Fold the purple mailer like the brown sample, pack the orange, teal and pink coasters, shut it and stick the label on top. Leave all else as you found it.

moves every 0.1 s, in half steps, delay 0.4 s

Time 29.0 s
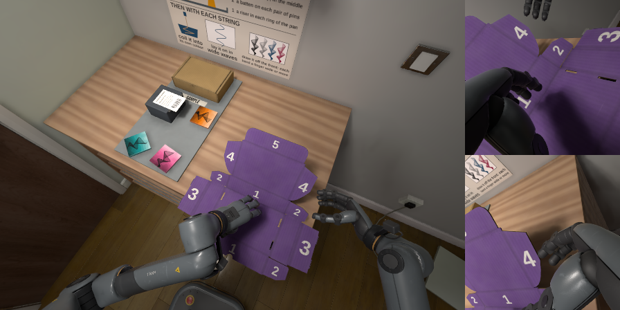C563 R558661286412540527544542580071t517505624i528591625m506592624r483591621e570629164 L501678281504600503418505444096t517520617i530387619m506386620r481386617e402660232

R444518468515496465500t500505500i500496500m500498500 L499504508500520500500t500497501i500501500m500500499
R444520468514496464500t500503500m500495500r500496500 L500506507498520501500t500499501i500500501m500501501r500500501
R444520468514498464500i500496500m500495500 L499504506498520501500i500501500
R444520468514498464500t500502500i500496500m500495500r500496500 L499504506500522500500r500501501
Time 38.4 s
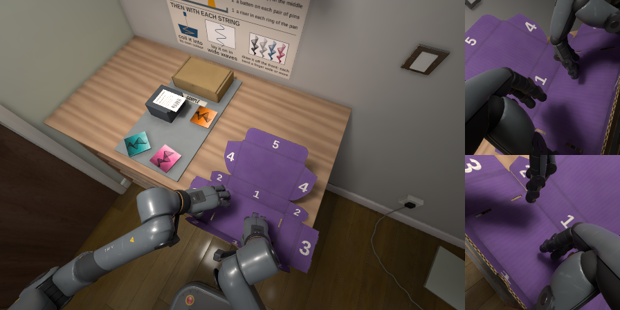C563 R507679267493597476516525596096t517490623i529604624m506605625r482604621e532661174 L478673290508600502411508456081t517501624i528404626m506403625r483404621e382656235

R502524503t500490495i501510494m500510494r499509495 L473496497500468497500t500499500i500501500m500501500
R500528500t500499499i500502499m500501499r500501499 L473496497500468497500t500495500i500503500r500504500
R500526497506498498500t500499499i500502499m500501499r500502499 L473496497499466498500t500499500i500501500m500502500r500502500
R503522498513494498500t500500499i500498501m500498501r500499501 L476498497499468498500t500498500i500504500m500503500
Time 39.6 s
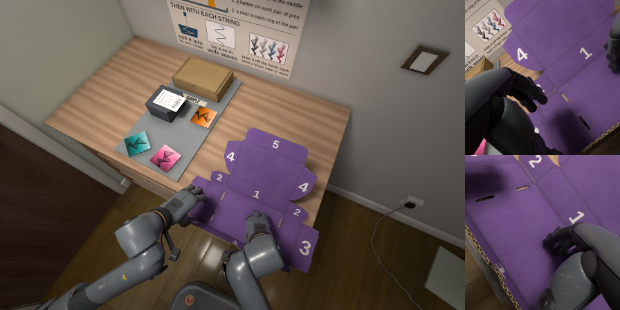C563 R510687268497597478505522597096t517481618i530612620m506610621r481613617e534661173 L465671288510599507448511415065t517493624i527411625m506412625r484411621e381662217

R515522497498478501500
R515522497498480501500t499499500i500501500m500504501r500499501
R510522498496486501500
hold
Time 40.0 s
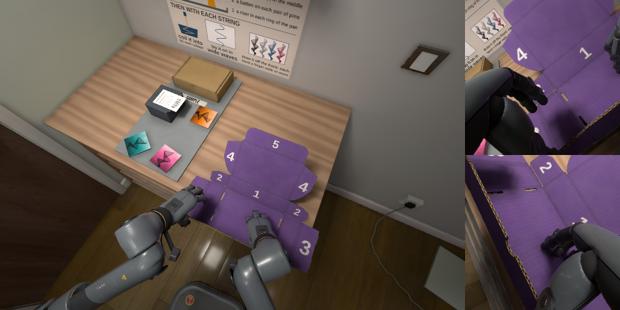C563 R512688268501598482490518598096t518490621i529606622m506608620r482609620e537660170 L465671288510599506448511416065t517494624i527412625m506413625r484411621e381662217

Rt499503501i500498501m500503502r500499500
Rt499505501i500497501m500502502r500498500
Rt499503501
Rt499500500i500499500
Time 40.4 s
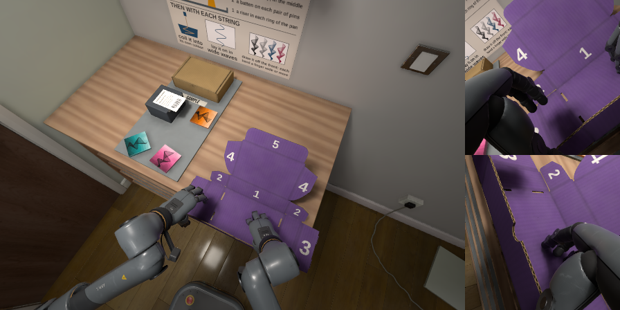C563 R514689267503599486478514597096t518487621i529608622m506609620r482608621e540659167 L465671288510599507448511416065t517494624i527412625m506412625r484411621e381662217

Rt499497499m500503501 L503504505
Rt499497499i500502499m500504501 L505506507
Rt500497499
hold
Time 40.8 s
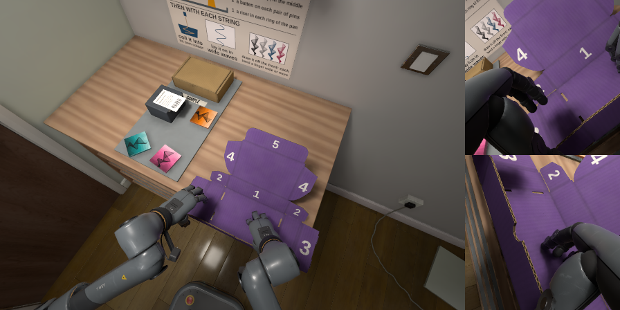C563 R514688267503599487478514597096t518490622i529606623m506608621r482606621e540659167 L465671288510599507448511416065t517494624i527412625m506412625r484411621e381662217

Rt500498500i500501500
hold
L503510505
Rt499501500 L506536505
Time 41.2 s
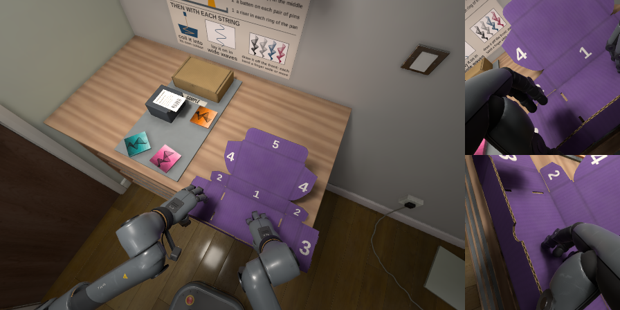C563 R514688267503599487478514597096t517486621i529608622m506608621r482606621e540659167 L465672288510599506448511416065t517494624i527412625m506412625r484411621e381662218

Rm500504501 L508556509
L514552520500498500500
L519532531500494500500
Rt500499500 L528516537500492500500
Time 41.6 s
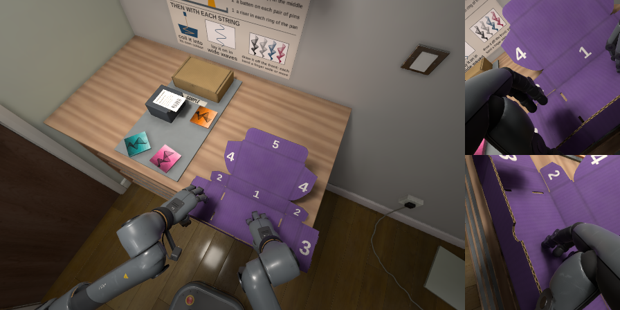C563 R514688267503599487478514597096t518483620i529608622m506608621r482606621e540659167 L466673289510599507448511416065t517494624i527412625m506412625r484411621e381663217

Ri500501500 L535508539500488500500
L542504532500484500500
L546504521498482501500
L549506507497480502500t501498500
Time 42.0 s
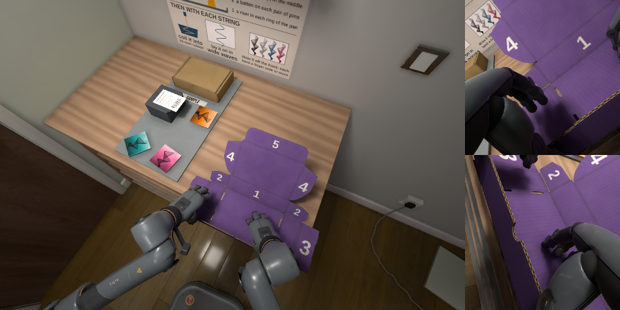C563 R514688267503599487478514597096t517484620i529608622m506608621r482606621e540659167 L468682293510599507450511414066t517495624i527412625m506412625r484411621e383663217

L549510497495482503500
L547514487489486505500t502497500e541496520
L541516481485490506500e526490531
Rt499501500 L528516481486494505500e513490525
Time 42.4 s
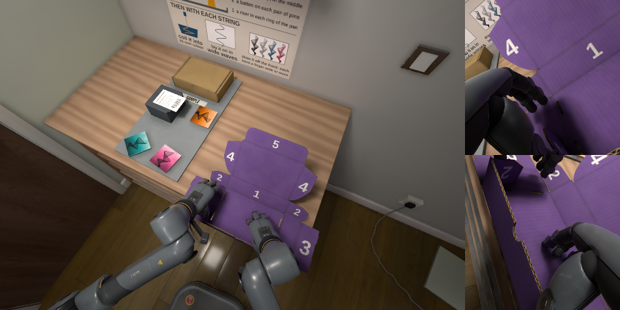C563 R514688267503599487478514597096t517483620i529609622m506608621r482606621e540659167 L477682298509599507460510409067t516496624i527412625m506412625r484411621e393664221

L519512482491498504500t501501500e504494517
L512510482492500503500e501496512
L508502490496502501500e494496512
L494482512507506495500t500502500
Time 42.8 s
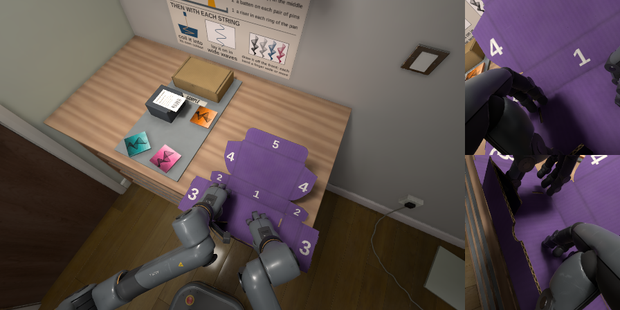C563 R514688267503599487478514597096t518483620i529609622m506608621r482606621e540659167 L486685294505600499469501405064t517493623i527412625m506412625r484411621e402663225

L477460533516512491500
L461454539515514490500t500502500
L456458543510518490500
L460474557504520492500
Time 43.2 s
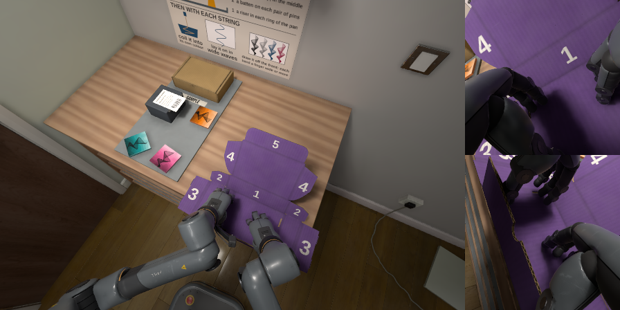C563 R514688267503599487478513597096t518483620i529609622m506608621r482606621e540659167 L488685291504600496468497405064t518493624i527412625m506412625r484411621e402662229

L466492577500520493500t499500500
R503520500 L473506597497520492500
L478516605497520492500
L485528594495518493500
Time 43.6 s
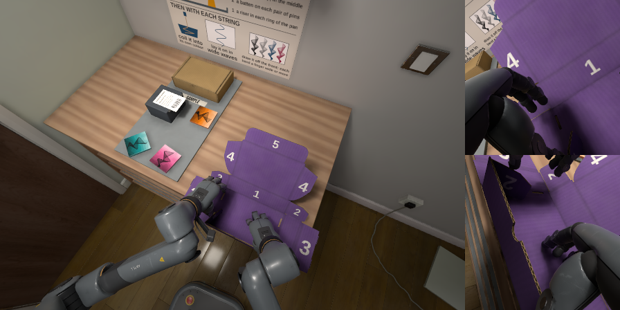C563 R514688267503599487478514597096t518483620i529609622m506608621r482606621e540659167 L480675299511599505457509410066t517495624i527412625m506412625r484411621e393661230

L493540571497512495500
L504552537499506498500
L509552506
L506528477
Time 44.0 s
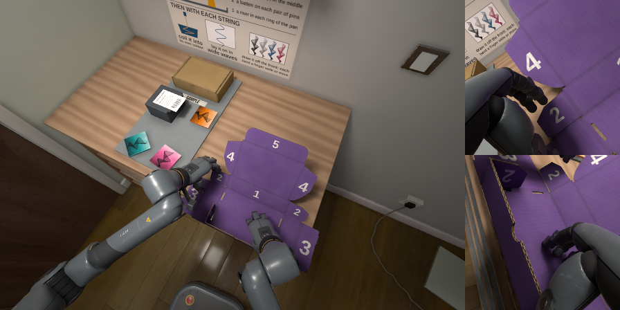C563 R514688267503599487478514597096t518483620i529609622m506608621r482606621e540659167 L474677318517598501445511417066t517495624i527412625m506412625r484411621e388655238

L497504458
L490492451500498500500
L490492451501496502500
L496496449501490504500
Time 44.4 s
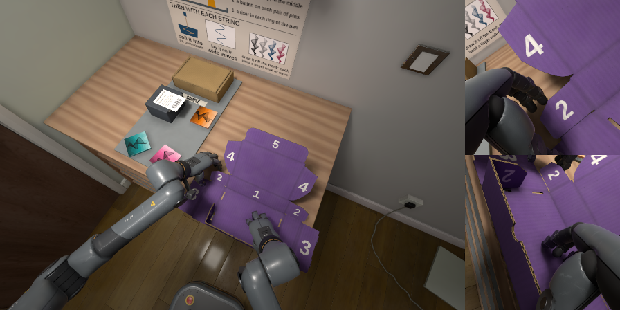C563 R514688267503599487478514597096t518483620i529609622m506608621r482606621e540659167 L474685324519598499442511420066t517495624i527412625m506412625r484411621e390654242

L505498451502484506500i500502500
L513500452503480508500i500502500
L520500455506480508500
L529500461506482505500i500502500
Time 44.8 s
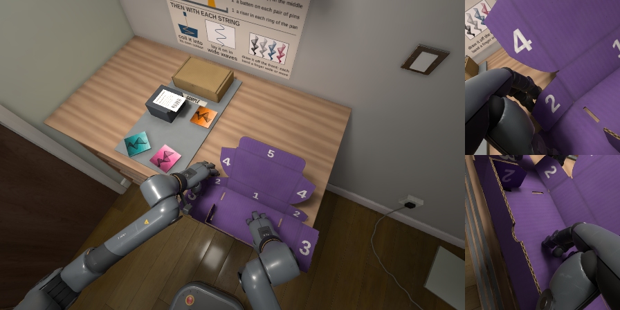C563 R514688267503599487478514597096t518483620i529609622m506608621r482606621e540659167 L472683313518598501444511418067t517495624i527410625m506412625r484411621e385657235

L538502467505482504500i500502500
L542502473507484503500i500502500
L545504481508486501500e533506492
L542504490507490500500t501500500e528504498
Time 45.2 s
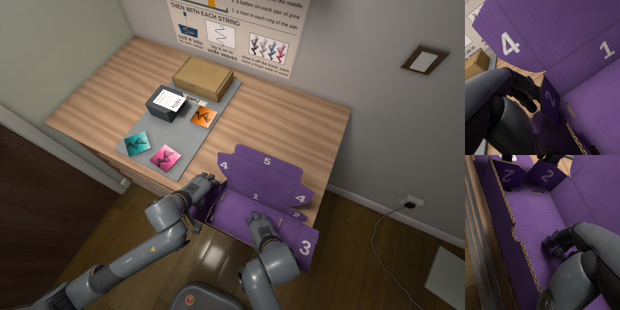C563 R514688267503599487478514597096t518483620i529609622m506608621r482606621e540659167 L474683302513599507456512411066t517495624i527411625m506412625r484411621e387661227

L538506498506492498500e524502500
L534506503506494498500
L519506503505498497500i500499500e513504491
L479504505504506495500e480506478
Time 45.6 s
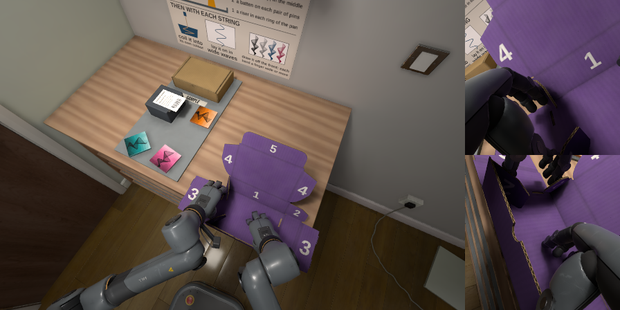C563 R514688267503599487478514597096t518483620i529609622m506608621r482606621e540659167 L483683297510599514466516407065t516494624i527413625m506412625r484411621e395664223

L442504508501514494500
L424504517503516493500i500499500
L430502519506516491500
L448500517507512493500
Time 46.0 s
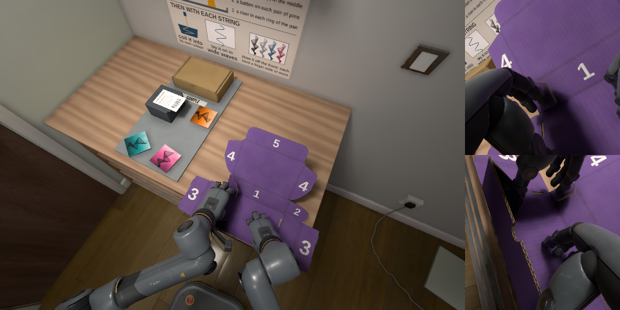C563 R514688267502599487478514597096t518483620i529609622m506608621r482606621e540659167 L487683297512598518469521407065t517494624i527413625m506412625r484411621e399664223

L468500513504508495500
L486502508
hold
hold
